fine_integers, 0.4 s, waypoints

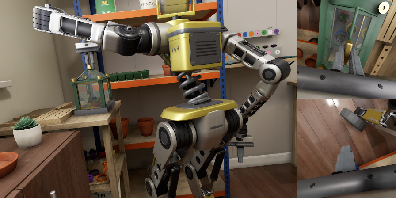R -23 -270 528, -9 11 -99, 64 77 3, 0. L 384 306 1056, -5 2 -100, 42 91 0, 12. Base. Camera -675 497 1033, 89 -42 -17, -44 -89 -10
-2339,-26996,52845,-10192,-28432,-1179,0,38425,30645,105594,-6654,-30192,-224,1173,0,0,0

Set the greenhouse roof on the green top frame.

-2330,-27000,52830,-10192,-28431,-1184,27,38424,30641,105493,-6658,-30202,-238,3309,23,-2,-1
